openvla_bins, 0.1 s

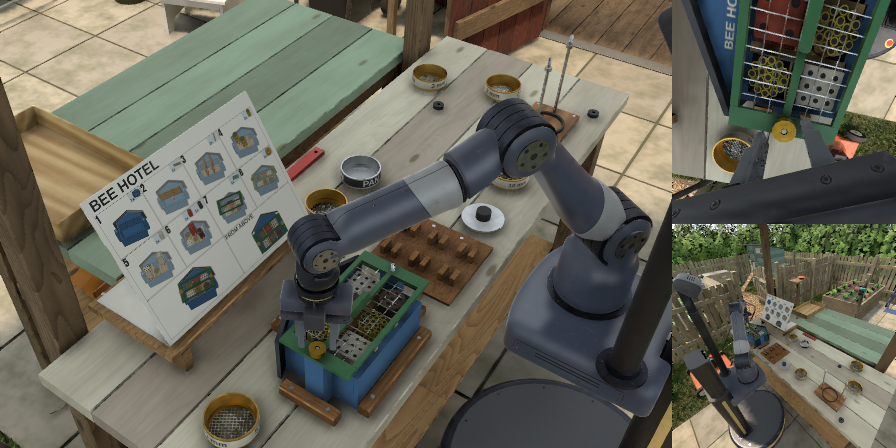R -30 193 1247, -1 74 68, 100 7 -7, 41. Base. Camera 1139, 0 -74 -67

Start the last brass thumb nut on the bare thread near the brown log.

130 117 131 128 123 123 116 128 128 128
